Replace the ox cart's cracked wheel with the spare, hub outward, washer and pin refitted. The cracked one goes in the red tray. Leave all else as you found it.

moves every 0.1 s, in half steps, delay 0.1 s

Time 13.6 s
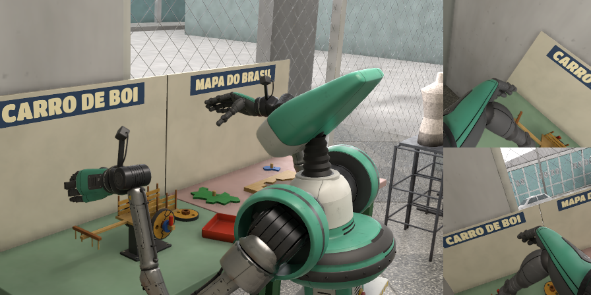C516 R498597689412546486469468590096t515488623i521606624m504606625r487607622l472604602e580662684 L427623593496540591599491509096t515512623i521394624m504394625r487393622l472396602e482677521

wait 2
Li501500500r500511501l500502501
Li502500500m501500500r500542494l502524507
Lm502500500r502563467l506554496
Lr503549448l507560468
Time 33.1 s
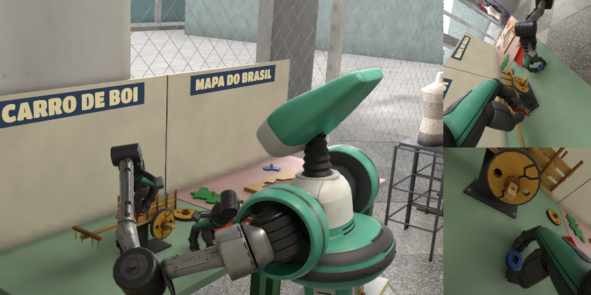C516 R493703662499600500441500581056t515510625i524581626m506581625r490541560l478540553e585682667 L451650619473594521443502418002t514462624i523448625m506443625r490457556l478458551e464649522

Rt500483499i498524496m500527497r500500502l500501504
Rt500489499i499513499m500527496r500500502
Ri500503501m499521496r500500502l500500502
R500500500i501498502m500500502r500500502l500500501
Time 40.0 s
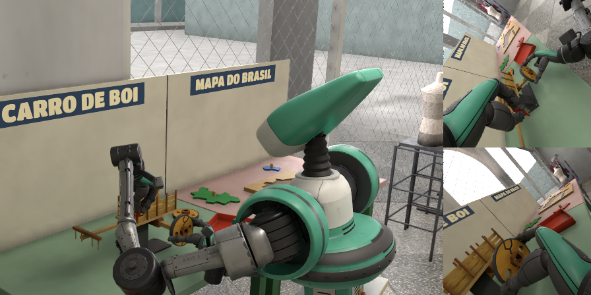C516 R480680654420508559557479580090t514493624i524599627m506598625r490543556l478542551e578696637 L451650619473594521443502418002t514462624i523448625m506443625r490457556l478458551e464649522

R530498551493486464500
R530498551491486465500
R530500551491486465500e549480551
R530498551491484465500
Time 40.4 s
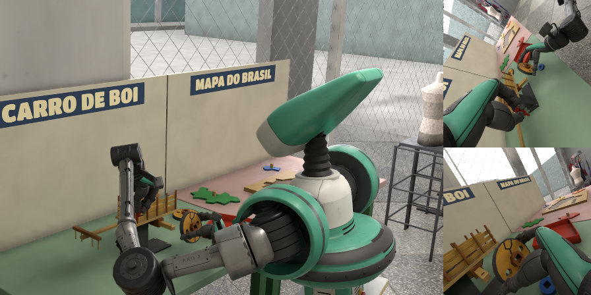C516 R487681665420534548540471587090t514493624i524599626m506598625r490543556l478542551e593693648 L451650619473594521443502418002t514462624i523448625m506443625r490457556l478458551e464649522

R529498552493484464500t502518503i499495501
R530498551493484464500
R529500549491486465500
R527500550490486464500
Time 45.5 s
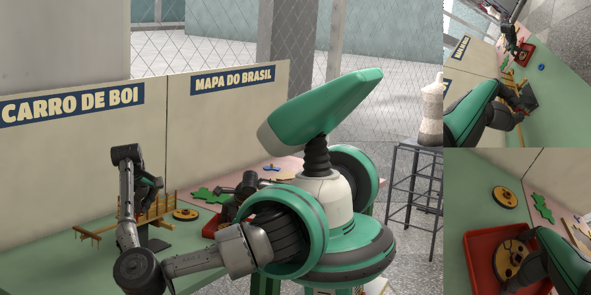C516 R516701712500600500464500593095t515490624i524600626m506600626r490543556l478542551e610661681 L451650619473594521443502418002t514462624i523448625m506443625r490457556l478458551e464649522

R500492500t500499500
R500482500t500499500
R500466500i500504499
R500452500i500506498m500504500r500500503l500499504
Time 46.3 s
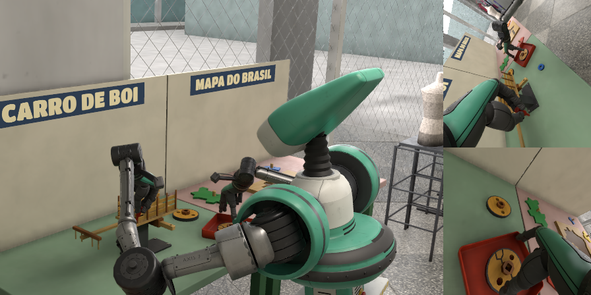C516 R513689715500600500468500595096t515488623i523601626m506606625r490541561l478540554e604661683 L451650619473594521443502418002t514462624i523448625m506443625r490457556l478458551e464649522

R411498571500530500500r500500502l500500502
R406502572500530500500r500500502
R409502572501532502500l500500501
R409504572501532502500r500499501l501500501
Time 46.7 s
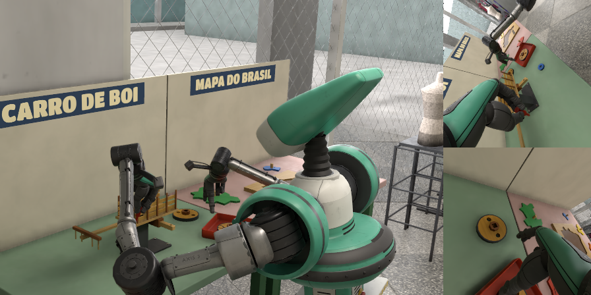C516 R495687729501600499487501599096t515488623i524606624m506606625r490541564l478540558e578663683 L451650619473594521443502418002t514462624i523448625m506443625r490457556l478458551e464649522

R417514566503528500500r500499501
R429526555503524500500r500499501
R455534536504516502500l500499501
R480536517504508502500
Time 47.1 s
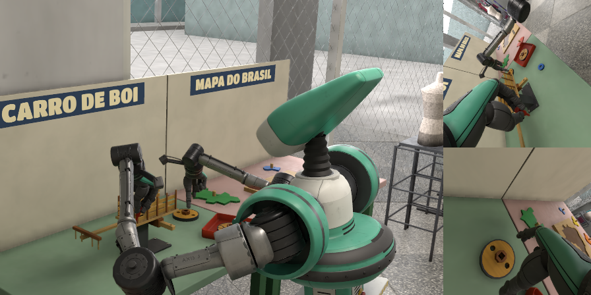C516 R478689742501600498507502600096t515488623i524606624m506606625r490540566l479540559e552654679 L451650619473594521443502418002t514462624i523448625m506443625r490457556l478458551e464649522

R497528505
hold
hold
hold
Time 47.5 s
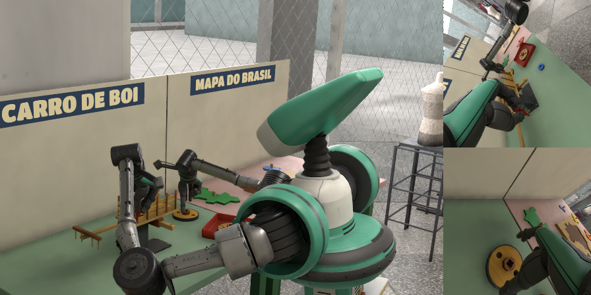C516 R476694744500600500511500599096t515488623i524606624m506606625r490540566l479539559e548653677 L451650619473594521443502418002t514462624i523448625m506443625r490457556l478458551e464649522

hold
hold
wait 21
R502512496
R503522492
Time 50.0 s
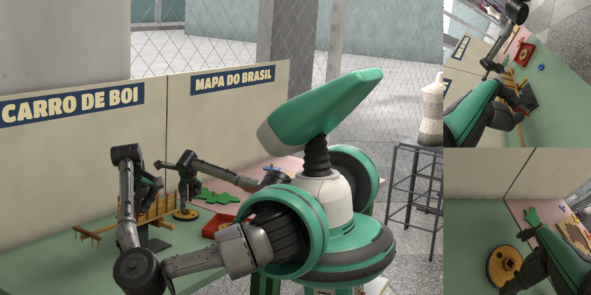C516 R476695744500600500511500599096t515488623i524606624m506606625r490540566l479539559e548653677 L451650619473594521443502418002t514462624i523448625m506443625r490457556l478458551e464649522

R503530492
R503530495
R500528497
R502524499
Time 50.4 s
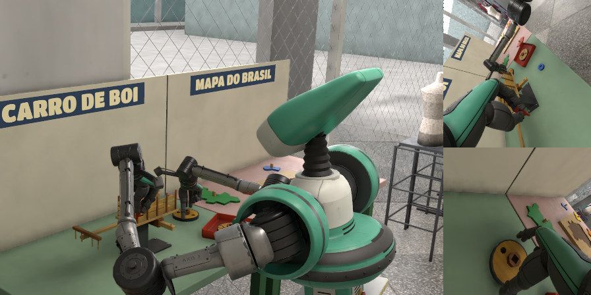C516 R476701743500600500511500599096t515488623i524606624m506606625r490540566l479539559e549656676 L451650619473594521443502418002t514462624i523448625m506443625r490457556l478458551e464649522

R500514500
hold
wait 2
Rt500508501i500493501m500496500
Rt500509501i500491501m500495500
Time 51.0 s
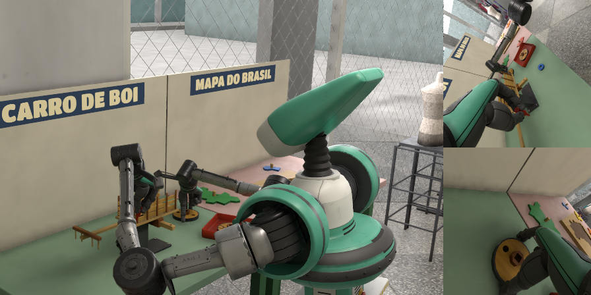C516 R476703743500600501511499599096t515489623i524605624m506606625r490540566l479539559e549656675 L451650619473594521443502418002t514462624i523448625m506443625r490457556l478458551e464649522

Rt500508501i500492501m500494500
Rt500501501i500499501m500494501
Rm500493501
Rm500493501
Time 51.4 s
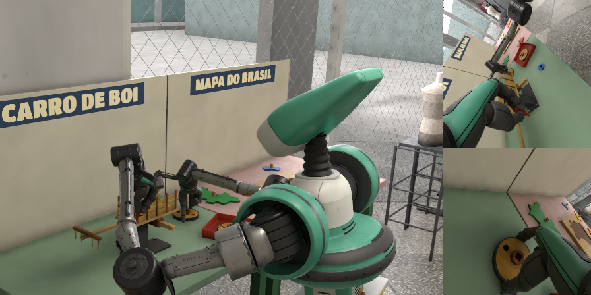C516 R476703743500600501511499599094t515493624i524601625m506603625r490540566l479539559e549656675 L451650619473594521443502418002t514462624i523448625m506443625r490457556l478458551e464649522

Rt500501500i499499500
Rm500494500
Rt500501500
Rt500503501m500499501
Rt500511502i500495501m500496501r500500499l500501499
Rt500519503i500492502m500492501r500500497l501500497
Rt501522502i500489502m500489500l501500497
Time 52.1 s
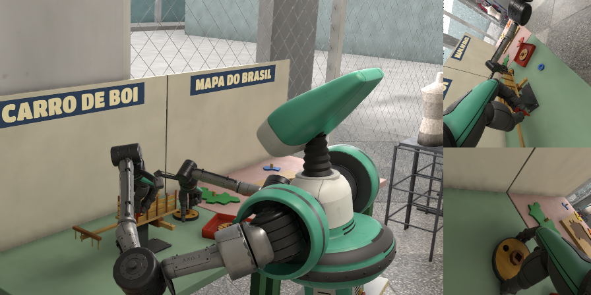C516 R476703743500600501511499599091t515494624i524600625m506600625r490540565l478539559e549656675 L451650619473594521443502418002t514462624i523448625m506443625r490457556l478458551e464649522

Rt501520502r500500497l501501497
Rr500500497l501501497
Ri499489502r500500497
Rr500500497l500500498
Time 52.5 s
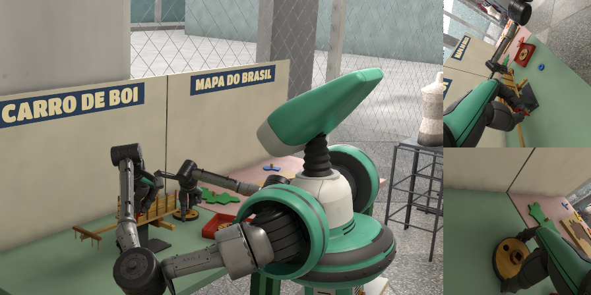C516 R476703743500600501511499599089t515495625i524600625m506600625r490540561l479540554e549656675 L451650619473594521443502418002t514462624i523448625m506443625r490457556l478458551e464649522

R502500499
R502488499r500501497l500500498
R502470496498500501500
R505442485504500507500e531504518
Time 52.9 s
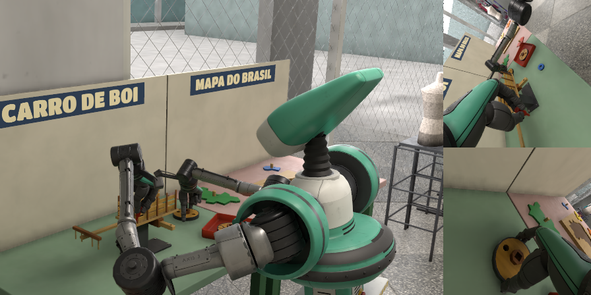C516 R476700743500600500511500599089t515495625i524600625m506600625r491541557l479540552e549656676 L451650619473594521443502418002t514462624i523448625m506443625r490457556l478458551e464649522

R512426468512502514500r499501499l500501499e552518524
R520432449518506521500
R525448437521508527500
R527458430523508530500r500502499l500501499
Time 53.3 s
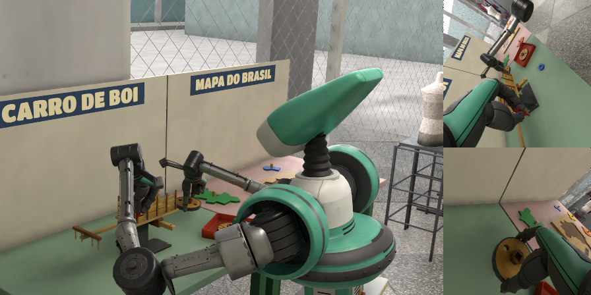C516 R478688736489599510514492599089t515495625i524600625m506600625r490541557l479541551e558660679 L451650619473594521443502418002t514462624i523448625m506443625r490457556l478458551e464649522

R529464426523508530500
R530468419524508532500
R534472413523508533500
R536476406523508533500e559528489
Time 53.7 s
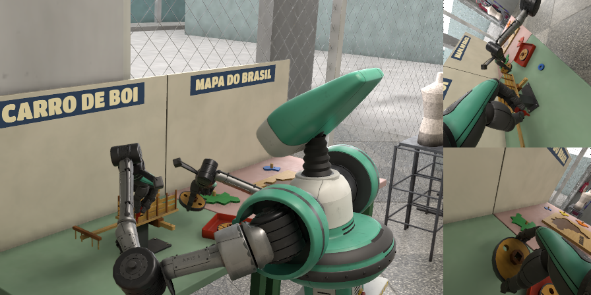C516 R483681721469591528522479595089t515495625i524600625m506600625r490543556l478542551e573669679 L451650619473594521443502418002t514462624i523448625m506443625r490457556l478458551e464649522

R537480402522506531500
R539482395522506531500
R541484391521506534500
R541488388520504536500
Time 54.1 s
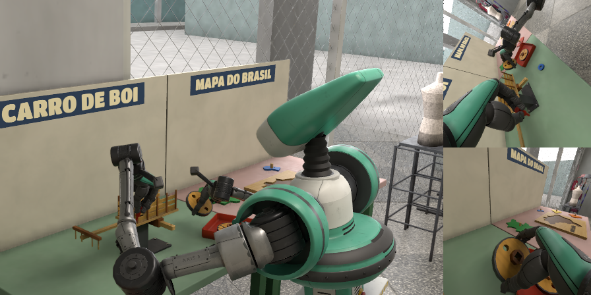C516 R492676699449574545534469589089t515495625i524600625m506600625r490543556l478542550e586676674 L451650619473594521443502418002t514462624i523448625m506443625r490457556l478458551e464649522

R537492387520504536500
R530494390520504536500e518554435
R519498397520504536500e514566409
R506504403520504536500e509564400
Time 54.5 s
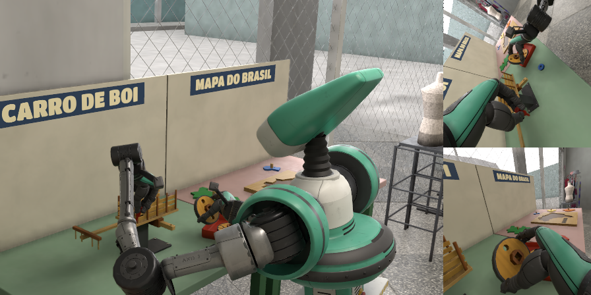C516 R497674677435552555544467584089t515495625i524600625m506600625r490543556l478542550e591686662 L451650619473594521443502418002t514462624i523448625m506443625r490457556l478458551e464649522

R493506409520504536500e501552402
R477512417518504537500e491544403
R462518425517502538500e481534403
R446522431517500538500e467524418
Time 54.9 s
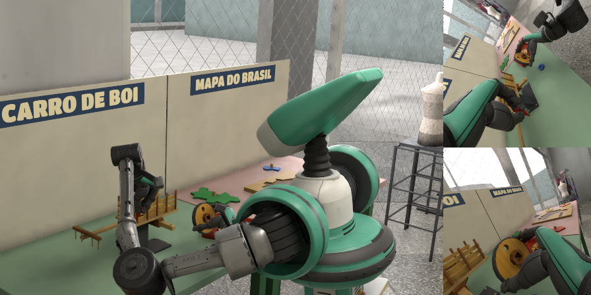C516 R494675662427530562553468578089t515495625i524600625m506600625r490543556l478542550e590693647 L451650619473594521443502418002t514462624i523448625m506443625r490457556l478458551e464649522

R438524440516500537500
R434522454513500534500
R437518470511500528500
R449512493506500516500e448492500
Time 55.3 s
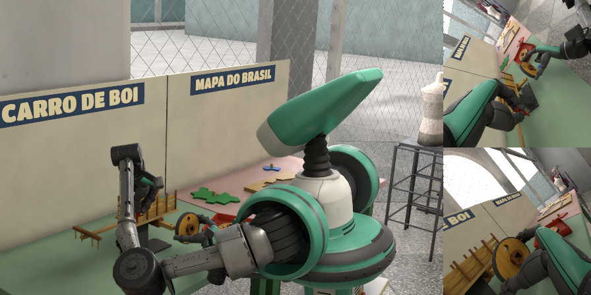C516 R481679651423504564561474575089t515495625i524600625m506600625r490543556l478542550e580697634 L451650619473594521443502418002t514462624i523448625m506443625r490457556l478458551e464649522

R468504509e466492513
R485500510
R495500504
hold
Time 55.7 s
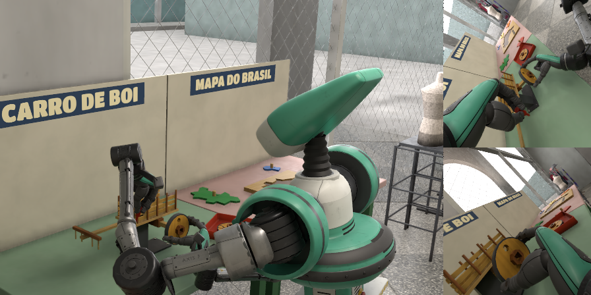C516 R475679652423500564562476574089t515495625i524600625m506600625r490543556l478542550e572695634 L451650619473594521443502418002t514462624i523448625m506443625r490457556l478458551e464649522

hold
hold
R497500503501498502500
R494502505
R491500508t500518502i499489502m501489501
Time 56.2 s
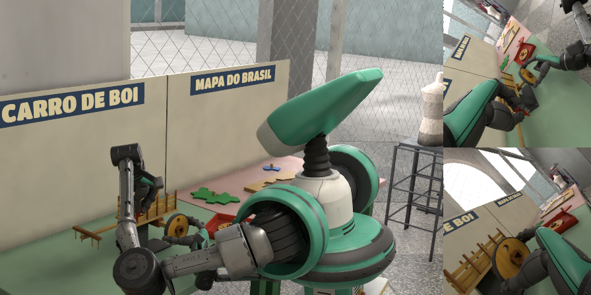C516 R474680652423499563562476575089t515495625i524600625m506600625r490543556l478542550e572695635 L451650619473594521443502418002t514462624i523448625m506443625r490457556l478458551e464649522

R491500508
R492498506
R492498506
R491498508
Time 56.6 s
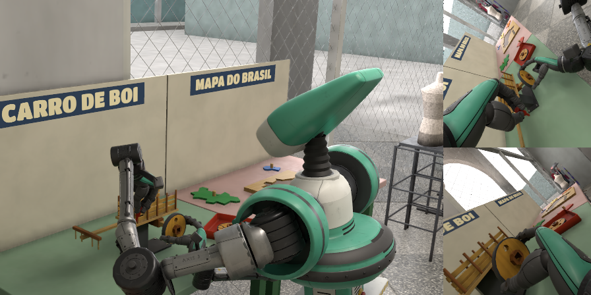C516 R473680654423499563562476575089t515495625i524599626m507599625r490543556l478542550e571695635 L451650619473594521443502418002t514462624i523448625m506443625r490457556l478458551e464649522

R491500508 Lt499488496m500512494
R492500506
R492498506
R491498508
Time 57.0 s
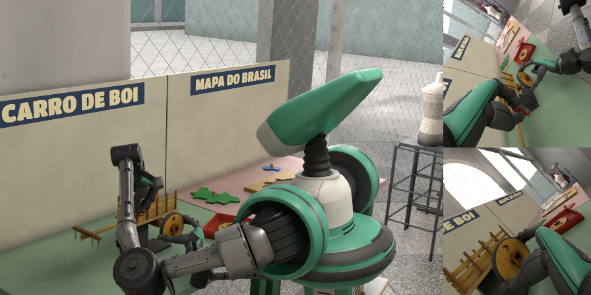C516 R471680655423499563562475575089t514495625i524599626m507599625r490543556l478542550e570695635 L451650619473594521443502418002t514462624i523448625m506443625r490457556l478458551e464649522

R491500508
R492500506
R492498506
R492498506
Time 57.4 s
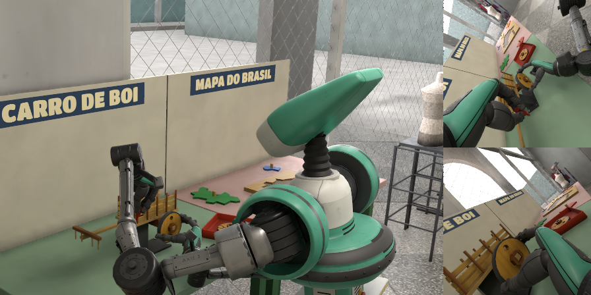C516 R469680657423499564562476575089t514495625i524599626m507599625r490543556l478542550e568694635 L451650619473594521443502418002t514462624i523448625m506443625r490457556l478458551e464649522

R491498508
R491500508t502519502m500490500
R491500508
R492500506
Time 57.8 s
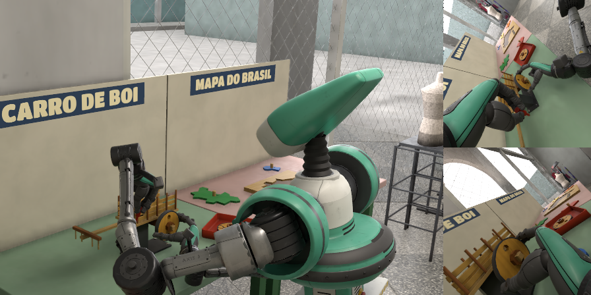C516 R467680658423499563562476575089t515495625i524599626m506599625r490543556l478542550e567694636 L451650619473594521443502418002t514462624i523448625m506443625r490457556l478458551e464649522

R492498506
R492498506
R491498508
R491498508
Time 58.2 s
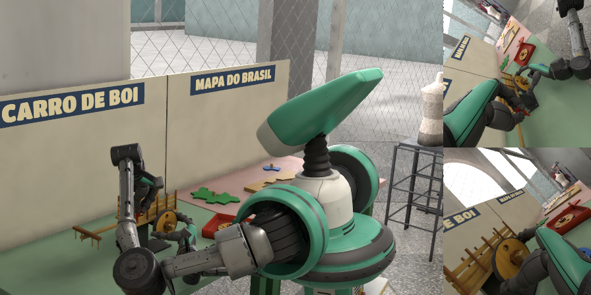C516 R465680660423499564562475575089t515495625i524599626m506599625r490543556l478542550e566693636 L451650619473594521443502418002t514462624i523448625m506443625r490457556l478458551e464649522

R492498506
R491500505
R493500504
R495498504
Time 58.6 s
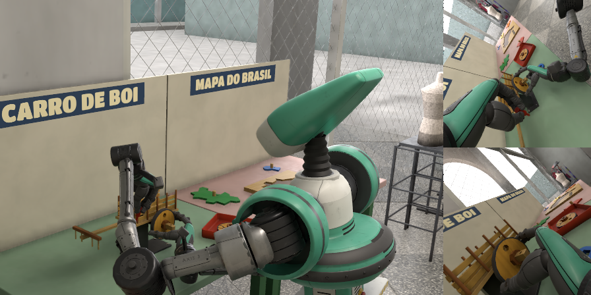C516 R464680661423499564562475575089t515495625i524599626m506599625r490543556l478542550e564693636 L451650619473594521443502418002t514462624i523448625m506443625r490457556l478458551e464649522

R498498501
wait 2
Rt500514502i499493501m500493500
R498500501t500504500i500498500m500498500
Rt500499500i500501500m500501500
Rt500499500i500501500m500501500
Rt500499500i500502500m500502500
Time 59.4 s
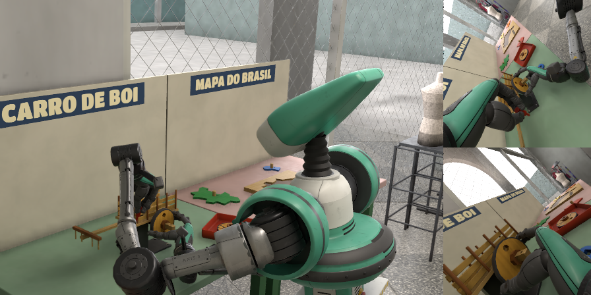C516 R463680661423499564562476575093t515492624i524601625m506600625r490543556l478542550e564693636 L451650619473594521443502418002t514462624i523448625m506443625r490457556l478458551e464649522

Rt501499500i500502500m500502500
Rt501496499i500504499m500505500r500499502l500499501
R506498495r500498504l500499503
R515498490t500497499r500499503l501498506
R527500479r500499506l500499504
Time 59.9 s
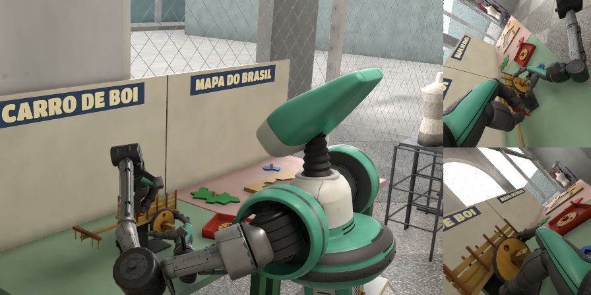C516 R464679661423499563562476575096t515489623i524605624m506606625r490541559l478541553e565693636 L451650619473594521443502418002t514462624i523448625m506443625r490457556l478458551e464649522

R538502470
R540504473499496490500r500500503l500500502
R538504483497490479500r500500502
R533506493495484470500r500500502
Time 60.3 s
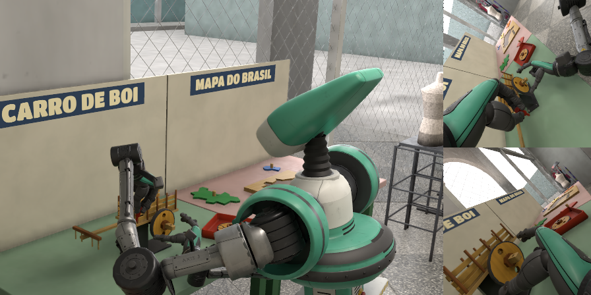C516 R471680656422503562559473576096t515488623i524606624m506606625r490541564l478540557e573695636 L451650619473594521443502418002t514462624i523448625m506443625r490457556l478458551e464649522

R527508501495482467500l501500502e553502531
R521508506496482464500r500499501e546498535
R516508507496482464500
R516506507494482466500l500499501
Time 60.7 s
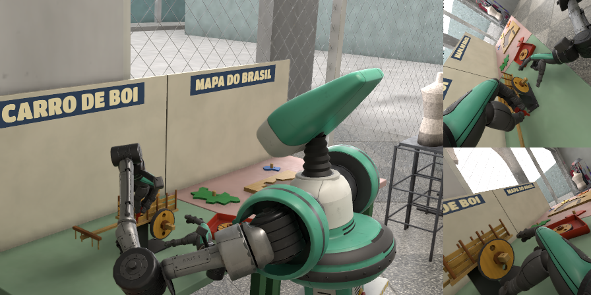C516 R476682655418522553544465583096t515488623i524606624m506606625r490541565l479540559e581695641 L451650619473594521443502418002t514462624i523448625m506443625r490457556l478458551e464649522

R515506508494482466500
R515506508494482466500
R515508508494482466500
R515508508494482466500
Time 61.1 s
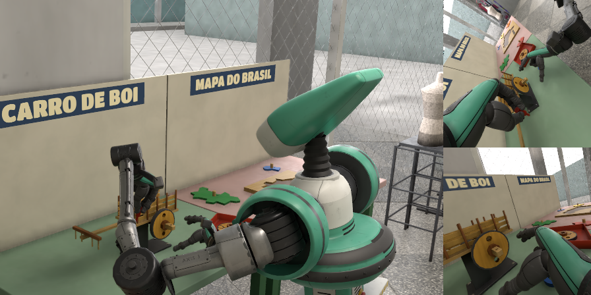C516 R479685657421547539521460589096t515488623i524606624m506606625r490540566l478539560e589694647 L451650619473594521443502418002t514462624i523448625m506443625r490457556l478458551e464649522

R513508510496482464500e516486531
R512508508497482466500
R513508510495484467500
R513510510494484466500
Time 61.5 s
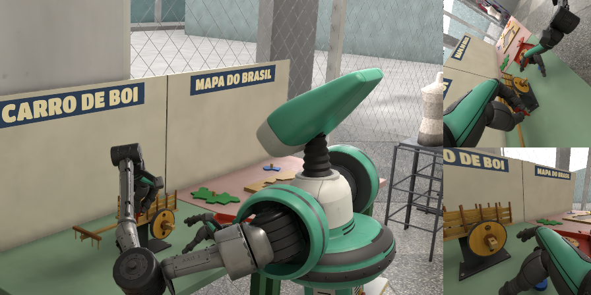C516 R482687658429564529501460592096t515488623i524606624m506606625r490540566l478539560e592691652 L451650619473594521443502418002t514462624i523448625m506443625r490457556l478458551e464649522

R512508508496482464500
R511508507496482464500
R512508508494482466500e492486528
R511508509494482466500
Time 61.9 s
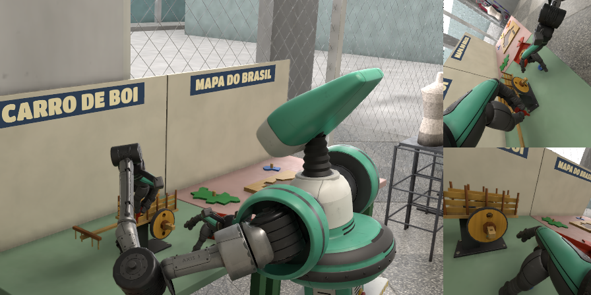C516 R485690659444581519481466592096t515488623i524606624m506606625r490540566l478539560e592689656 L451650619473594521443502418002t514462624i523448625m506443625r490457556l478458551e464649522

R511510509494482466500
R511510509496482464500
R512510508496482464500
R511510507494482466500
